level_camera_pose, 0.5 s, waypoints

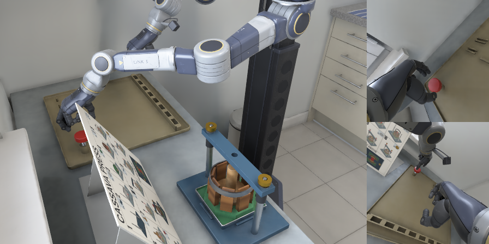R -145 517 1014, 0 100 0, -89 0 -45, 20, tips 16 23 106, 17 71 108, 6 43 74, -10 41 66, -21 39 60. L -330 611 830, 1 100 1, 97 -1 25, 55, tips 15 -12 124, 24 -82 126, 6 -82 126, -10 -40 66, -21 -39 59. Base. Camera 725, 0 59 81, 100 1 0
R464629504500600500411500455020t500500500i500500500m500500500r500500500l500500500 L418653457501600501597499525055t500500500i500500500m500500500r500500500l500500500 B500500500

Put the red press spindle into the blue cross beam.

R466630505500600500408500462020l499500500 L417657457501600500597499525056l500500499
